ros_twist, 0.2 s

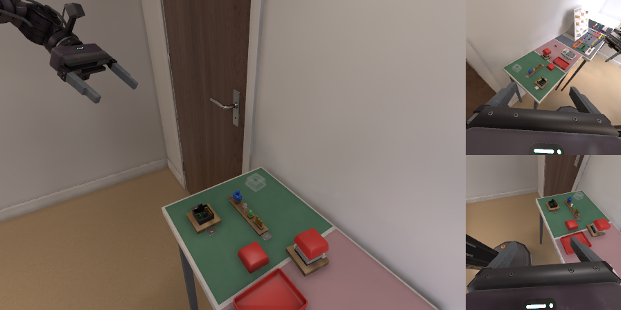R 359 -138 221, 12 75 -65, 99 -7 11, 110. L 321 354 346, 59 -55 -59, -65 -76 6, 110. Camera 373 -240 529, 32 76 -56, 93 -37 2

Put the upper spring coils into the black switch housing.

right_twist: {linear: {x: 0.001, y: 0.001, z: 0.002}, angular: {x: 0.00, y: 0.00, z: 0.00}}
right_gripper: {position: 0.110}
left_twist: {linear: {x: 0.001, y: 0.001, z: 0.002}, angular: {x: 0.00, y: 0.00, z: 0.00}}
left_gripper: {position: 0.070}
